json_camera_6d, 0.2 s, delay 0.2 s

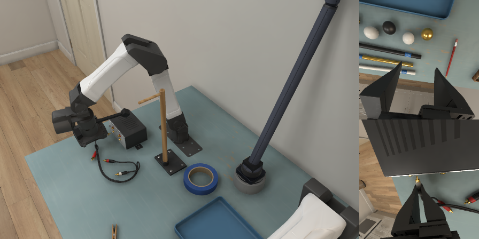R -277 57 1146, -10 47 88, 56 75 -35, 10. L 76 431 599, -6 76 65, 56 56 -61, 75. Camera 831, 0 -75 -66
{"right": {"position": [-0.277, 0.057, 1.146], "rotation": [0.822, -0.458, 0.337, 0.561, 0.752, -0.345], "gripper": 0.010}, "left": {"position": [0.076, 0.431, 0.599], "rotation": [0.827, -0.325, 0.458, 0.558, 0.565, -0.608], "gripper": 0.075}}

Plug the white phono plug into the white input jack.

{"right": {"position": [-0.274, 0.056, 1.148], "rotation": [0.823, -0.461, 0.332, 0.561, 0.751, -0.347], "gripper": 0.000}, "left": {"position": [0.076, 0.431, 0.600], "rotation": [0.828, -0.325, 0.458, 0.558, 0.565, -0.608], "gripper": 0.075}}
